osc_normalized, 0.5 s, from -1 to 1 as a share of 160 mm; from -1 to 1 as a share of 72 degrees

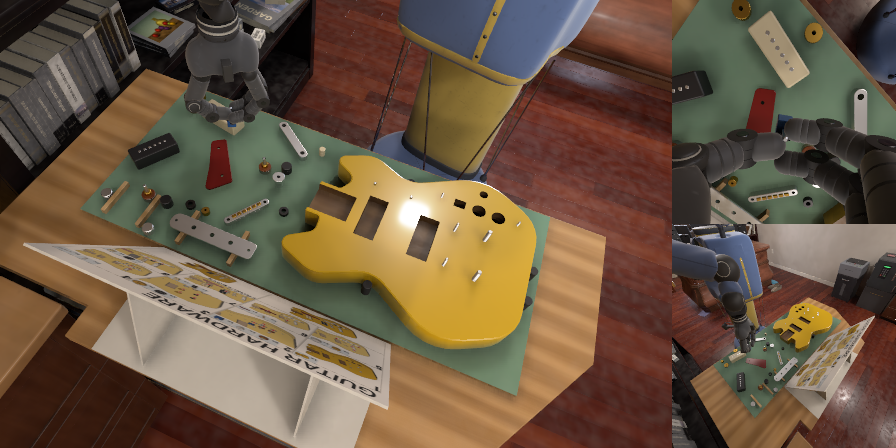R 742 -213 104, 1 -1 -100, -79 61 -2, 0, tips 0 -10 158, 15 10 161, -15 2 157. Base. Camera 1154 244 716, -47 -24 -85, -56 82 8

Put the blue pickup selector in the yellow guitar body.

[-0.224, 0.767, 0.005, -0.005, 0.005, 0.220, 1.00, 0.000, 0.000, 0.000, 0.000, 0.000, 0.000, 0.000, 0.000, 0.000, 0.000, 0.000, 0.000]
